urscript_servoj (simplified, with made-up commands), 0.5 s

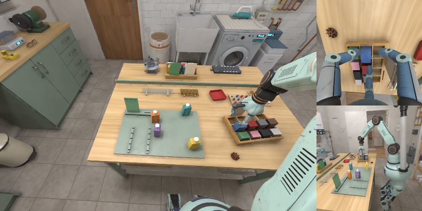R joints 25 22 106 5 46 -7, 420 -198 129, 0 1 -100, 93 -36 0, 52, tips 0 -33 146, 29 17 146, -30 17 147. Torso joints 288. Base. Camera 47 214 683, 62 3 -78, 5 -100 0
servoj([0.4398, 0.3859, 1.8491, 0.0883, 0.8020, -0.1293])
rq_move(163)
set_thumb([0.000, -0.033, 0.146])
set_index([0.029, 0.017, 0.146])
set_middle([-0.030, 0.017, 0.147])
set_torso([0.288])
set_base([0.000, 0.000, 0.0000])

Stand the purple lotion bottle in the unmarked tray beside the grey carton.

servoj([0.1898, 0.2648, 2.0259, 0.0524, 0.7335, 0.1422])
rq_move(162)
set_middle([-0.029, 0.017, 0.147])
